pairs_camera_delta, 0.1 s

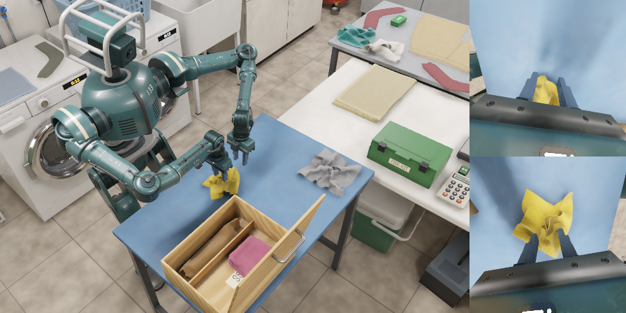R -56 76 1638, 9 65 76, -74 -47 49, 39. L 23 13 1695, -1 74 67, 74 46 -49, 38. Base. Camera 2084, -4 -70 -72

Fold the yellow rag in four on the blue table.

R: position x=-11 y=-12 z=-27 rotation rx=-0.6 ry=-0.2 rz=+0.2 | L: position x=+2 y=-23 z=-17 rotation rx=+0.4 ry=+0.1 rz=-0.2 | base forward=+0 left=+0 turn_left=+0.0
